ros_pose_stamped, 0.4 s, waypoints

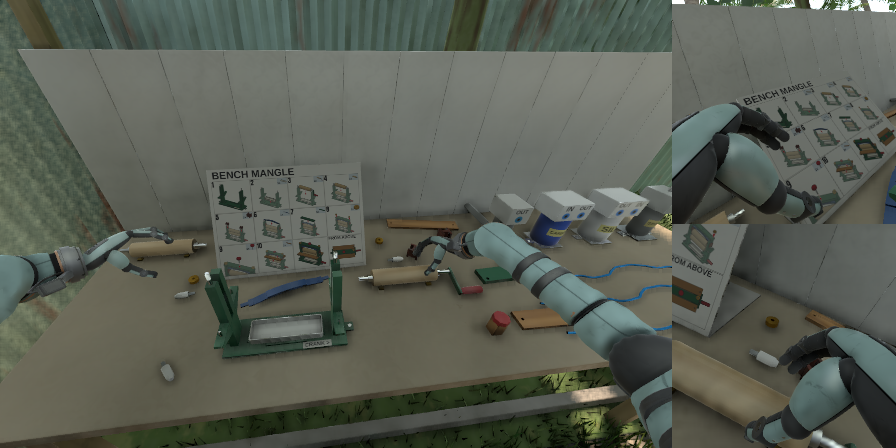R 633 -290 73, -2 47 -88, 100 4 0, 63, tips 13 1 104, 18 77 105, 3 77 105. L 562 332 200, 22 -70 -68, -84 22 -50, 61, tips 13 -2 105, 18 -76 106, 4 -77 105. Base. Camera 135 -7 575, 81 -7 -59, -8 -100 1
right_pose: {position: {x: 0.6328, y: -0.2899, z: 0.0733}, orientation: {x: -0.673, y: -0.699, z: -0.168, w: 0.173}}
right_gripper: {position: 0.0627}
right_thumb: {thumb_x: 0.0127, thumb_y: 0.0015, thumb_z: 0.1043}
right_index: {index_x: 0.0178, index_y: 0.0768, index_z: 0.1053}
right_middle: {middle_x: 0.0034, middle_y: 0.0769, middle_z: 0.1053}
left_pose: {position: {x: 0.5615, y: 0.3319, z: 0.1997}, orientation: {x: 0.491, y: -0.775, z: 0.385, w: 0.101}}
left_gripper: {position: 0.0612}
left_thumb: {thumb_x: 0.0126, thumb_y: -0.0025, thumb_z: 0.1046}
left_index: {index_x: 0.0180, index_y: -0.0759, index_z: 0.1056}
left_middle: {middle_x: 0.0037, middle_y: -0.0765, middle_z: 0.1050}
base: {forward: 0.0000, left: 0.0000, turn_left: 0.000}

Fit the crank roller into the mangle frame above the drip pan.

right_pose: {position: {x: 0.6335, y: -0.2620, z: 0.0215}, orientation: {x: -0.673, y: -0.699, z: -0.167, w: 0.174}}
right_gripper: {position: 0.0626}
right_thumb: {thumb_x: 0.0128, thumb_y: 0.0018, thumb_z: 0.1050}
right_index: {index_x: 0.0177, index_y: 0.0772, index_z: 0.1059}
right_middle: {middle_x: 0.0035, middle_y: 0.0776, middle_z: 0.1053}
left_pose: {position: {x: 0.5616, y: 0.3320, z: 0.1996}, orientation: {x: 0.491, y: -0.775, z: 0.385, w: 0.101}}
left_gripper: {position: 0.0614}
left_thumb: {thumb_x: 0.0126, thumb_y: -0.0023, thumb_z: 0.1046}
left_index: {index_x: 0.0180, index_y: -0.0761, index_z: 0.1056}
left_middle: {middle_x: 0.0037, middle_y: -0.0763, middle_z: 0.1050}
